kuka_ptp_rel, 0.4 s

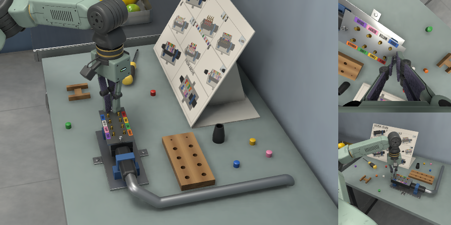R joints -61 107 70 107 67 104 95, 659 31 87, 0 0 -100, -55 84 0, 7. Torso joints 582. Camera 521 -1103 905, 19 78 -60, 97 -24 0

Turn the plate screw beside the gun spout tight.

PTP_REL {A1 -1.89, A2 4.81, A3 3.04, A4 0.15, A5 -3.37, A6 -4.26, A7 -21.46}
GRIP(22.6)
SET_torso({t1 -1.5})
